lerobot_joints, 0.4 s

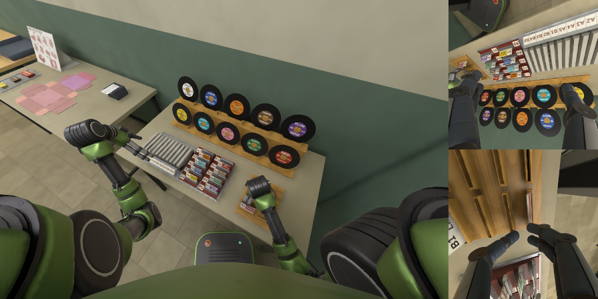R joints -21 -22 127 -17 -86 -128, 321 -124 86, -18 21 -96, -84 48 26, 12, tips 0 -15 145, 12 14 146, -12 14 147. L joints 31 16 126 18 -104 -155, 501 362 315, 16 -42 -89, 82 56 -12, 126, tips 0 75 145, 12 -74 147, -12 -74 147. Torso joints 726. Base. Camera 103 -1 878, 56 -1 -83, -2 -100 0
{"right_j1.pos": -20.9, "right_j2.pos": -21.7, "right_j3.pos": 127.2, "right_j4.pos": -16.6, "right_j5.pos": -86.1, "right_j6.pos": -128.4, "right_grip.pos": 9, "right_thumb_x.pos": 0.0, "right_thumb_y.pos": -15.0, "right_thumb_z.pos": 145.3, "right_index_x.pos": 11.5, "right_index_y.pos": 14.0, "right_index_z.pos": 146.4, "right_middle_x.pos": -11.5, "right_middle_y.pos": 13.7, "right_middle_z.pos": 146.9, "left_j1.pos": 30.8, "left_j2.pos": 16.0, "left_j3.pos": 126.1, "left_j4.pos": 17.9, "left_j5.pos": -104.2, "left_j6.pos": -154.9, "left_grip.pos": 100, "left_thumb_x.pos": 0.0, "left_thumb_y.pos": 75.2, "left_thumb_z.pos": 145.4, "left_index_x.pos": 11.5, "left_index_y.pos": -74.1, "left_index_z.pos": 146.5, "left_middle_x.pos": -11.5, "left_middle_y.pos": -74.1, "left_middle_z.pos": 146.5, "t1.pos": 726.1, "forward.pos": 0.0, "left.pos": 0.0, "turn_left.pos": 0.0}

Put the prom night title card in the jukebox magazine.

{"right_j1.pos": -22.6, "right_j2.pos": -27.1, "right_j3.pos": 126.3, "right_j4.pos": -17.9, "right_j5.pos": -80.2, "right_j6.pos": -124.9, "right_grip.pos": 10, "right_thumb_x.pos": 0.0, "right_thumb_y.pos": -14.6, "right_thumb_z.pos": 145.3, "right_index_x.pos": 11.5, "right_index_y.pos": 14.0, "right_index_z.pos": 146.9, "right_middle_x.pos": -11.5, "right_middle_y.pos": 13.8, "right_middle_z.pos": 146.9, "left_j1.pos": 30.8, "left_j2.pos": 16.1, "left_j3.pos": 126.0, "left_j4.pos": 17.8, "left_j5.pos": -104.1, "left_j6.pos": -154.9, "left_grip.pos": 100, "left_thumb_x.pos": 0.0, "left_thumb_y.pos": 75.2, "left_thumb_z.pos": 145.4, "left_index_x.pos": 11.5, "left_index_y.pos": -74.1, "left_index_z.pos": 146.5, "left_middle_x.pos": -11.5, "left_middle_y.pos": -74.1, "left_middle_z.pos": 146.5, "t1.pos": 726.1, "forward.pos": 0.0, "left.pos": 0.2, "turn_left.pos": 0.0}
